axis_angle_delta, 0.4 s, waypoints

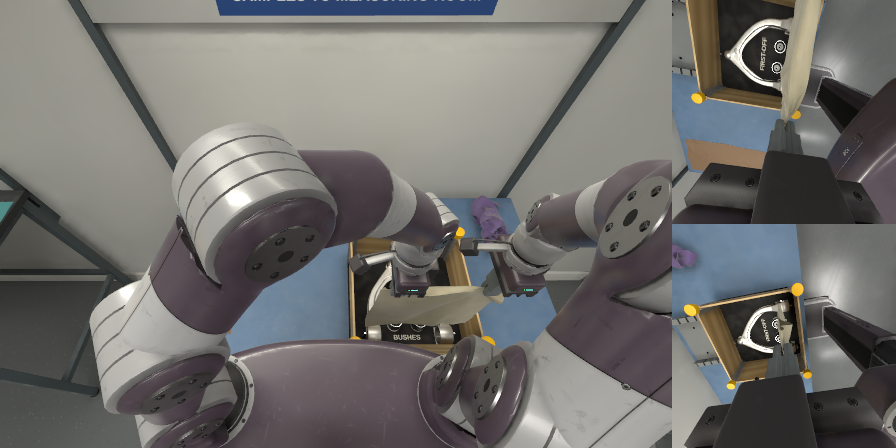R 251 -301 381, 0 0 -100, -100 -1 0, 2. L 250 -121 381, 0 1 -100, -100 1 0, 3. Base. Head 0 56. Camera 12 -2 956, 56 0 -83, 0 -100 0

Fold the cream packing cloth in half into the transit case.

right position: -1.0 0.0 -3.2; rotation: 0.65 0.13 -0.75 0.3; gripper: 0.0
left position: -1.0 0.0 -3.3; rotation: -0.74 0.63 -0.24 0.2; gripper: 0.2
base: 0.0 0.0 0.0
